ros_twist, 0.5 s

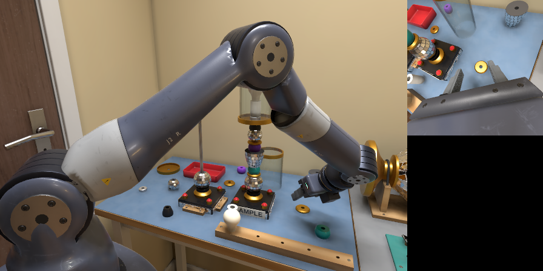R 585 -297 70, 53 46 -71, 65 -76 0, 60. Base. Camera -122 -348 458, 84 45 -29, 46 -89 -4

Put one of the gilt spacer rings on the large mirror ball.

twist: {linear: {x: 0.012, y: -0.011, z: -0.018}, angular: {x: 0.00, y: 0.00, z: -0.02}}
gripper: {position: 0.060}
cmd_vel: {linear: {x: 0.000, y: 0.000}, angular: {z: 0.000}}
